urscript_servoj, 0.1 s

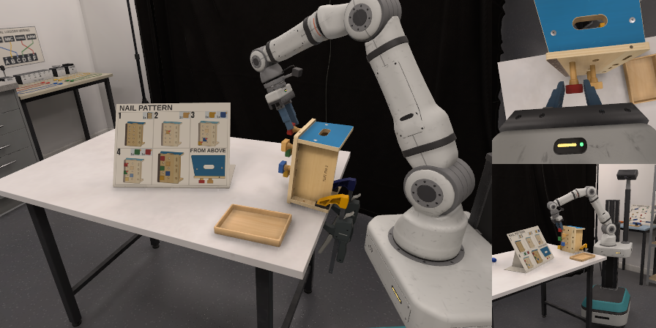R joints 51 26 88 -9 90 160, 327 -391 220, -38 21 -90, 49 87 0, 37. Torso joints 385. Base. Camera 493 645 570, -1 -91 -43, -100 3 -4
servoj([0.8942, 0.4515, 1.5433, -0.1639, 1.5631, 2.7954])
rq_move(170)
set_torso([0.385])
set_base([0.000, 0.000, 0.0000])

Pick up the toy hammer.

servoj([0.8886, 0.4821, 1.4840, -0.1579, 1.5878, 2.7853])
set_base([0.000, 0.000, -0.0002])
